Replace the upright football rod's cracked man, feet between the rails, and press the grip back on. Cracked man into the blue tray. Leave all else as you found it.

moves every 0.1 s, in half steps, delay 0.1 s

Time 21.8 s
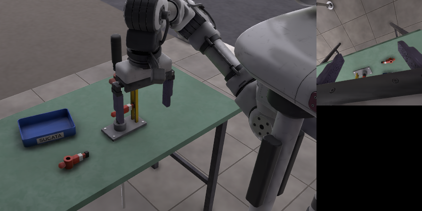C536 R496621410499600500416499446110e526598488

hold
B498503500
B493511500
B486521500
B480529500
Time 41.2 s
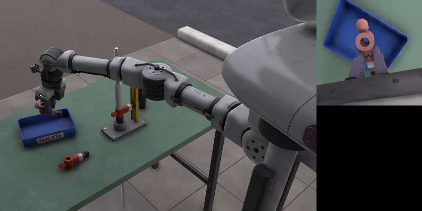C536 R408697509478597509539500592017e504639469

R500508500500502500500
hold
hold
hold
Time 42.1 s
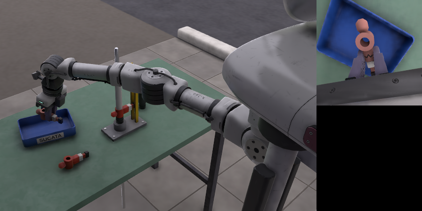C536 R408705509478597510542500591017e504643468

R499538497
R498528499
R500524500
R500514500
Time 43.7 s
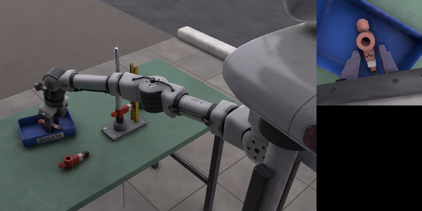C536 R408715508478597510542500591039e503648467

hold
hold
hold
hold
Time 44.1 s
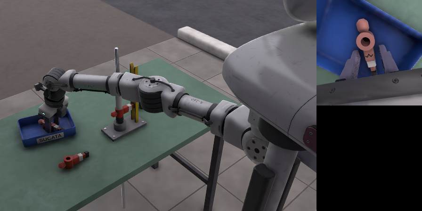C536 R408715508478597510542500591040e503648467

R500480500500500500510
R500460500
R500440500
R501436498
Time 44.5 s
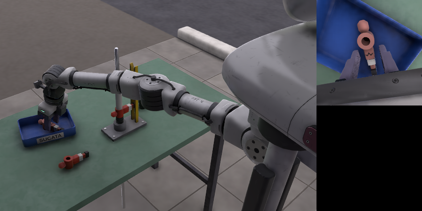C536 R408711509478597510542500591040e503646468

R500444500498494499500
R503458495498486499500
R512468482500472500500
R526472465500458500500
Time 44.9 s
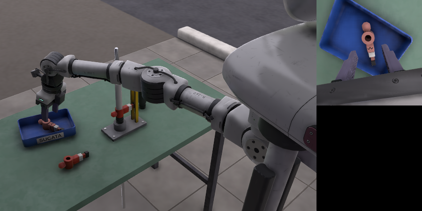C536 R408700508478597509538500593050e504640469

R542480441499446502500
R554490420499438502500
R564500408499434502500
R568504403497432501500
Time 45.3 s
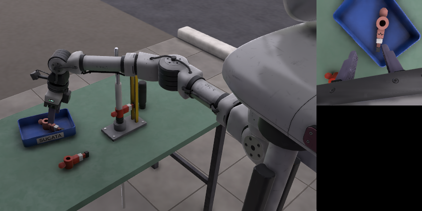C536 R415696497475597501504499600050e519637482

R570506403497434501500
R570508403497434501500
R565514411497436501500
R553520425497442501500
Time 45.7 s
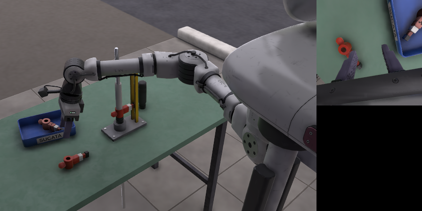C536 R429696478476597490459499591050e533638490

R534526450497456501500
R518526473498470499500
R508520488498484499500
hold
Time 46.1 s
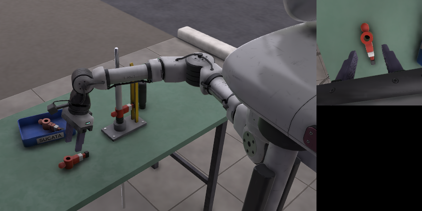C536 R436701467480596482432499573050e537641492

hold
hold
R499516502500502500500
R499534502500504500500
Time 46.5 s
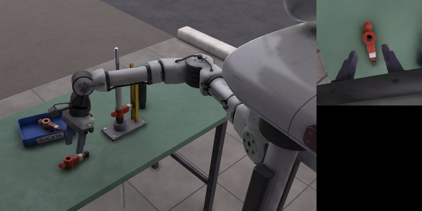C536 R437702467481596481430500571050e537642492

R500554500500506500500
R500560500
R500552500
R499538502
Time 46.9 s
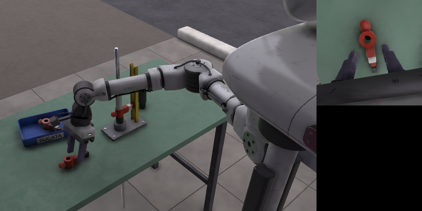C536 R437713467480596482432500573050e537646492

R500520500
hold
hold
hold
R500500500500500500463
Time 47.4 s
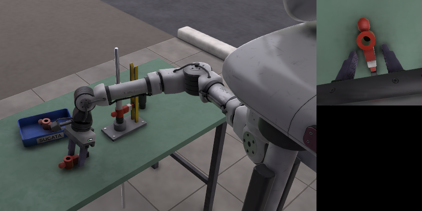C536 R437716467480596482432500573050e537649491

hold
hold
hold
hold
hold
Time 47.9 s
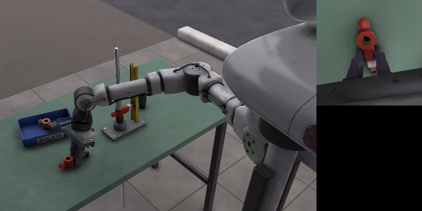C536 R437716467480596482432500573018e537649491

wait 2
R499480502
R499460504
R502432516501502498500
R504416527
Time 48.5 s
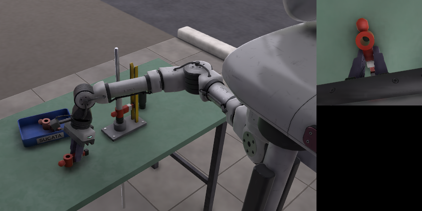C536 R436714467480596482432500573017e537647492

R505402542501502498500
R506400552502500497500
R505400557
R504402558501500498500
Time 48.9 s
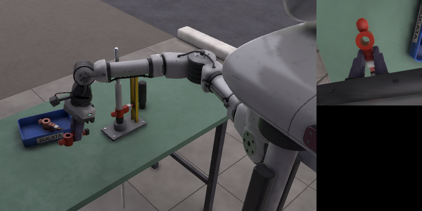C536 R438694475481597483433500574017e539637493

R506402562501502498500
R508402563502502497500
R508404563504502498500
R509404562
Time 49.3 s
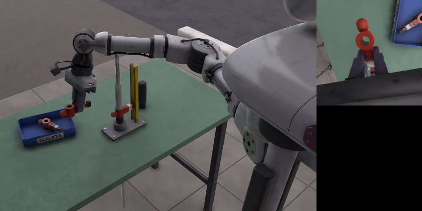C536 R439676486482597484433500574017e539627492

R515404561501502498500
R522404561502502497500
R529406561
R539410557504500498500
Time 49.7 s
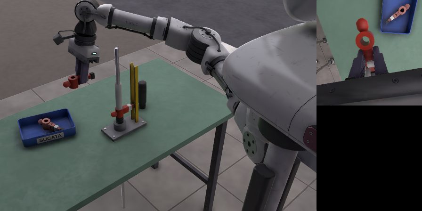C536 R442654499484598485434501575017e538618489

R551414553
R564420548502502497500
R581432538
R592444528
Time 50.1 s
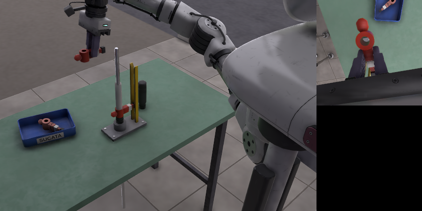C536 R453636510485598487434500575017e541609488

R594458522501500498500
R584470518
R562490512502500497500
R540504508
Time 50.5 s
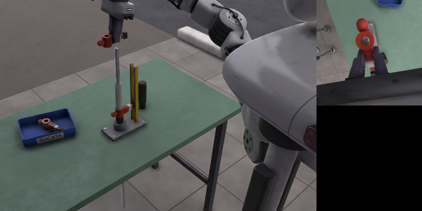C536 R471627515486598488435500576017e556605490

R519508503
hold
hold
hold
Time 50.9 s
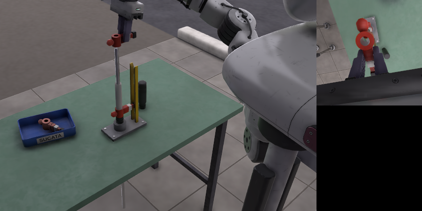C536 R476627516487599489435500576017e561605491

R499508497499502502500
R500516493498502503500
R499522494496500502500
R499524497
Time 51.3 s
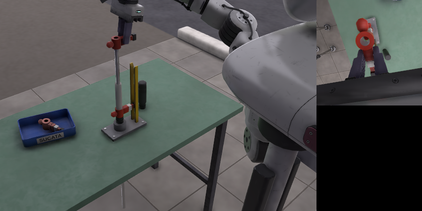C536 R476630515486598488435500576017e562606492

R498532499
R500540500
R500552500
R501560498
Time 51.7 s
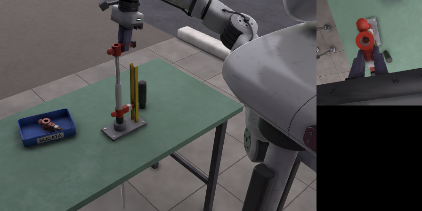C536 R476636515486598487435500576017e564609493

R501566498
R501566498
R501566498
R501564498
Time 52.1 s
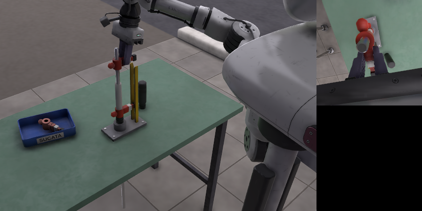C536 R476650515486598488435500576017e567615495

R499558497
R499550497
R501538498
R501526498
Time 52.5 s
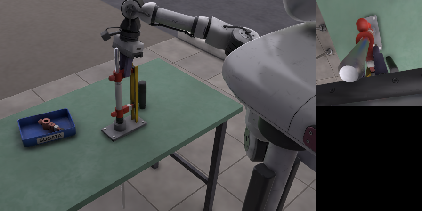C536 R476661516486598488435500576017e569621497

R501514498
hold
hold
R501502498500498500527
hold
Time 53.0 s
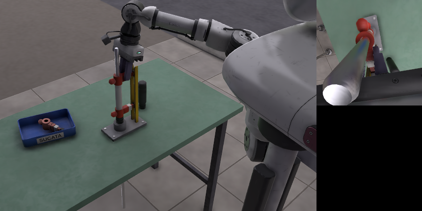C536 R476663516485598488435500576017e570623497

hold
hold
hold
R500498500
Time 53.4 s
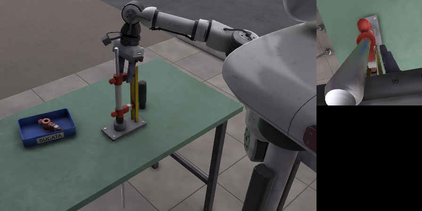C536 R476664515485598488435500576044e570623497

hold
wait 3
R503484502500500500514
R507466507
R512446511
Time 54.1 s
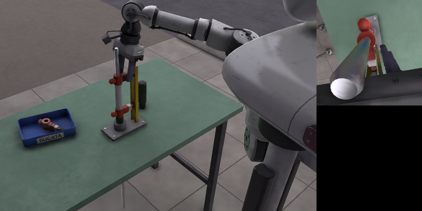C536 R476663515485598488435500576044e570623497

R514438512
R514440514501500498500
R517452521502500497500
R525468538503500495500
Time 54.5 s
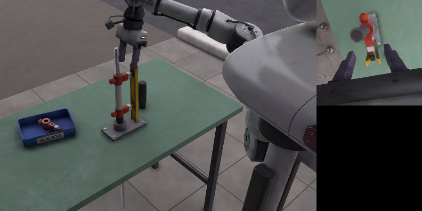C536 R479650518486598488435500576058e570617496

R535486560504498493500
R538514576507498493500
R535538581507498493500
R525562577507498493500
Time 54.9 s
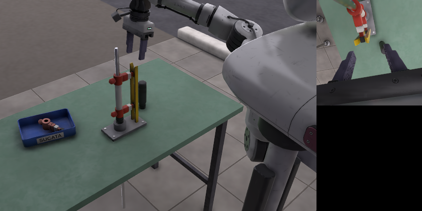C536 R486649531490599492434500575058e569615495

R518578570507498493500
R510590560507498493500
R507594551507498493500
R505592535507498493500
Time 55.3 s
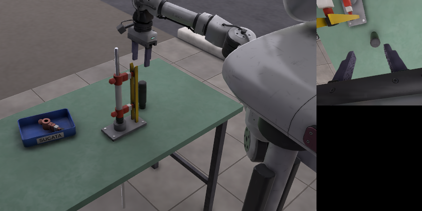C536 R489663543495600495433500574058e566621497

R504584522507498493500
R502564511
R501544506504500498500
R499522502
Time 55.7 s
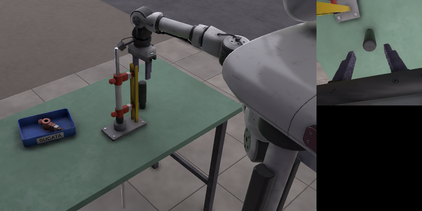C536 R490681549500600499432500573058e565628498

R500508500
hold
hold
R500516500
R501538498
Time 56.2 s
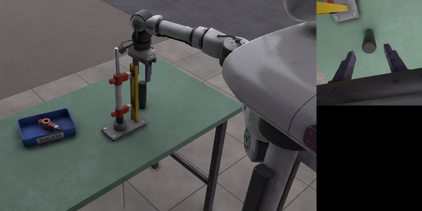C536 R490683549500600500432500574058e565630498

R501564498
R501580498
R500584500
R502578501
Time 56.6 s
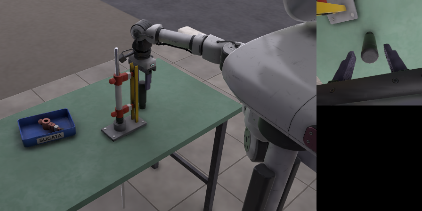C536 R490692548500600500432500574058e566635498

R500558500
R500542500
R500520500
hold
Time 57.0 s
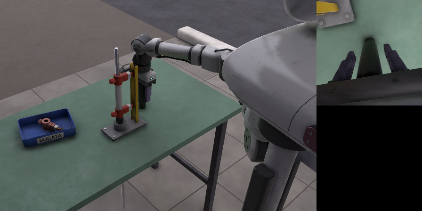C536 R490707549500600500432500574058e566641498

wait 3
R500500500500500500460
R500500500500500500460
R500500500500500500460
hold
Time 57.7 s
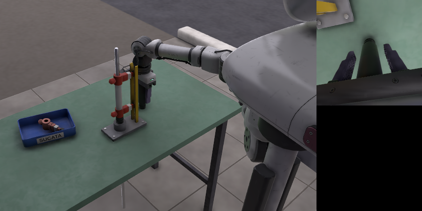C536 R491708549500600500432500574057e566642498

R500500500500500500460
R500500500500500500464
hold
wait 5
R500482500
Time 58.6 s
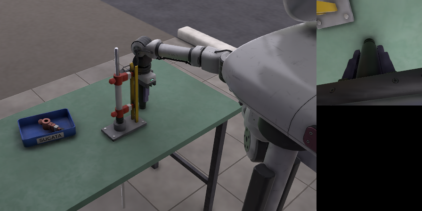C536 R491708549500600500432500574033e566642498

R500460500
R498430499
R498412499
R497396498
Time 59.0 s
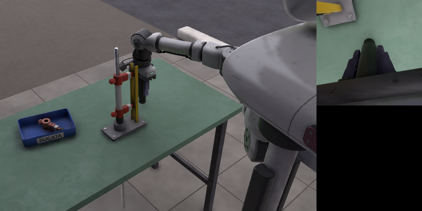C536 R490700549500600500432500574033e566638498

R494390494
R490388491
R486390486
R482392481
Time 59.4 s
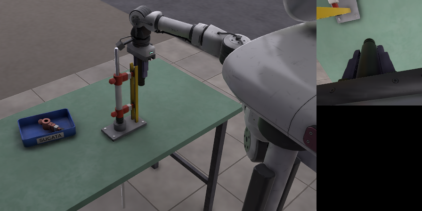C536 R489678547499600500432500574033e565627498

R477394477
R470396470
R464400461
R464404454
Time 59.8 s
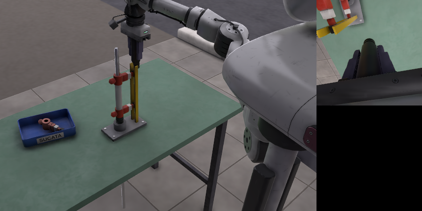C536 R484654542499600500432500574033e559617495

R467408449
R468410440
R470412437
R473416429
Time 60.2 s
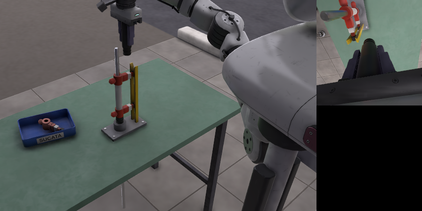C536 R477635530500600500432500573033e553607491

R477424427
R480436429
R484450438
R489474456
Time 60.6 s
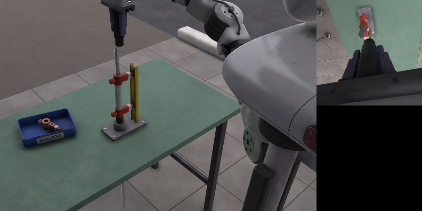C536 R472620516500600500432500573033e550599486

R493494474
R498504489
hold
hold
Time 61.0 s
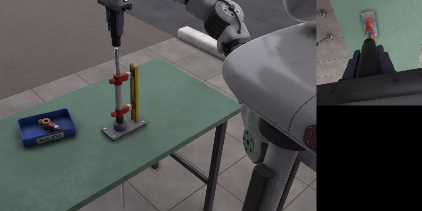C536 R471619511500600500432500573033e550597485

R500500500
R500502500
R498510499
R498518499
R498524499
R500528500
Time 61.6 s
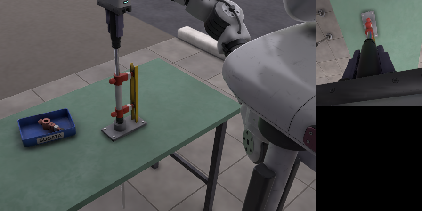C536 R471621511500600500432500573033e550598485

R500540500
R500552500
R500564500
R501566498
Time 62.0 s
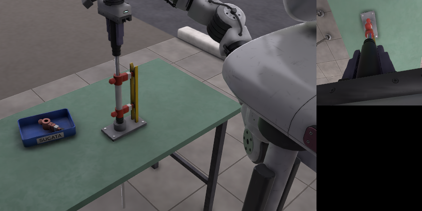C536 R471628511500600500432500573033e553601488

R501554498
R500540500
R500530500e503522509
R501526498
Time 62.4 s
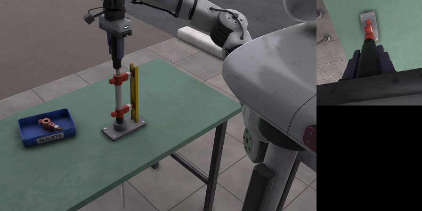C536 R471640511499600500432500573033e556606491

R501526498
R501534498
hold
R501536498
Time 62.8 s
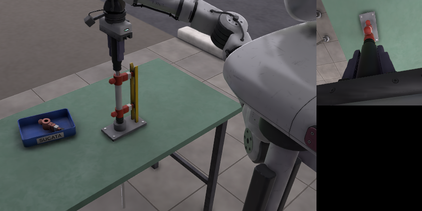C536 R471641511499600500432499574033e556608492

hold
hold
R501524498
R501514498
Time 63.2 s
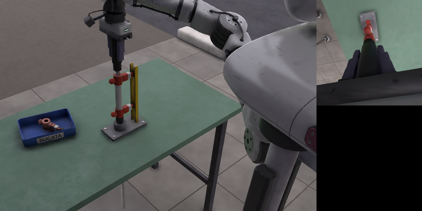C536 R471641511499600500432499574033e555608491

R501504498
R501498498
R501496498
hold
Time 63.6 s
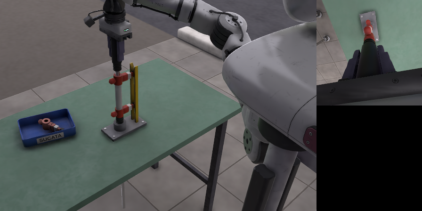C536 R471641511499600500432500574033e556608491

hold
R501494498500500500525
hold
R501494498500500500500
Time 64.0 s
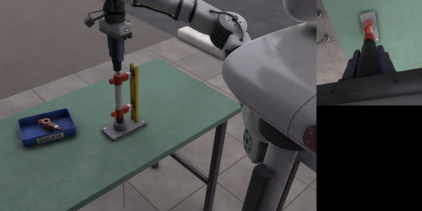C536 R471641511500600500432500573033e556608491

hold
hold
hold
hold
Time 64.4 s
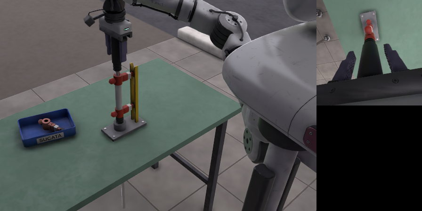C536 R471641511500600500432500573058e556608491

hold
R500484500500500500532
R500464500
R498438499
R498422499
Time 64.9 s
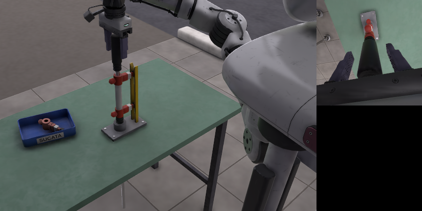C536 R471636511500600500432500573074e555606490

R497414501
R500418500
R506436494
R513456487
